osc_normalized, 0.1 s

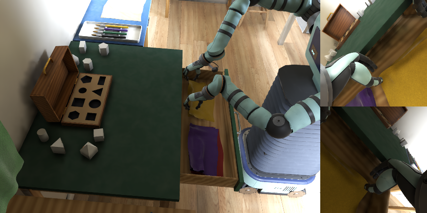R 621 -86 763, -2 0 -100, 100 0 -2, 26, tips 13 19 104, 18 58 105, 3 59 105. L 617 111 763, -1 0 -100, -100 1 1, 26, tips 13 -20 104, 18 -59 105, 4 -59 105. Base. Camera 773 944 1728, 0 -65 -76, -100 -6 5

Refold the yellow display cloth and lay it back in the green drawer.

[-0.025, 0.005, 0.073, 0.009, 0.025, 0.000, 0.34, 0.000, 0.000, 0.000, 0.000, 0.000, 0.000, 0.000, 0.000, 0.000, -0.023, -0.003, 0.070, -0.006, 0.031, -0.002, 0.35, 0.000, 0.000, 0.000, 0.000, 0.000, 0.000, 0.000, 0.000, 0.000, 0.000, 0.000, 0.000]
